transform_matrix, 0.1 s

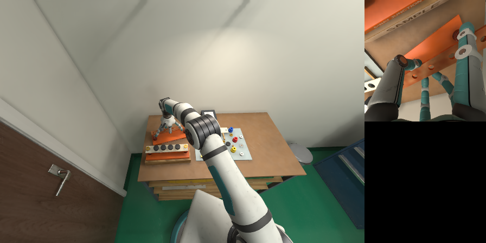R 519 537 956, 0 0 -100, 78 63 0, 32, tips 0 -25 146, 100 -33 140, 14 19 145, -14 19 145, -90 -29 145. Base. Camera 15 221 1738, 60 25 -76, 39 -92 0
matrix: -0.630 0.776 -0.001 0.519 0.776 0.630 0.001 0.537 0.001 0.000 -1.000 0.956; gripper: 0.032; thumb: 0.000 -0.025 0.146; index: 0.100 -0.033 0.140; middle: 0.014 0.019 0.145; ring: -0.014 0.019 0.145; little: -0.090 -0.029 0.145
base: 0.000 0.000 0.000

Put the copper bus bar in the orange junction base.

matrix: -0.630 0.777 0.005 0.521 0.776 0.630 -0.039 0.538 -0.034 -0.020 -0.999 0.952; gripper: 0.018; thumb: 0.000 -0.006 0.136; index: 0.101 -0.033 0.140; middle: 0.013 0.005 0.139; ring: -0.013 0.005 0.139
